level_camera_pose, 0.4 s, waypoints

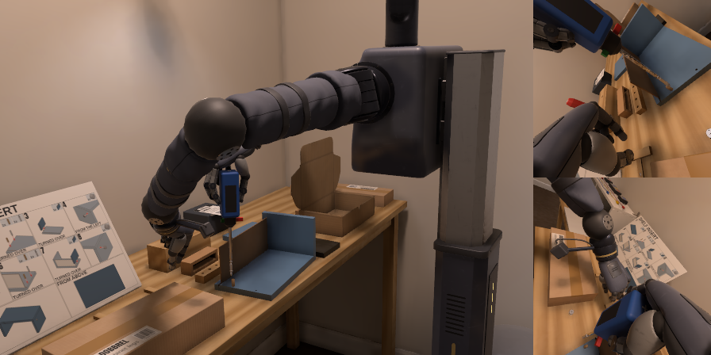R -101 321 1170, -2 100 -7, -98 -4 -21, 35, tips 14 21 124, 24 71 125, 5 71 125, -10 43 56, -22 42 51. L -229 461 1131, -26 94 21, -31 13 -94, 6, tips 14 -32 125, 15 -62 126, 7 -43 74, -10 -40 66, -22 -39 59. Base. Camera 569, -1 23 97, 100 4 0
R475580542498600493402496479035t500500500i500500500m500500500r500500500l500500500 L443615533474594521469513406006t500500500i500500500m500500500r500500500l500500500 B500500500

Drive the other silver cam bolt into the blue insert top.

R488586540501600497402500479021t503541484i497478493m501478491 L443615533474594521469513406005l501501499
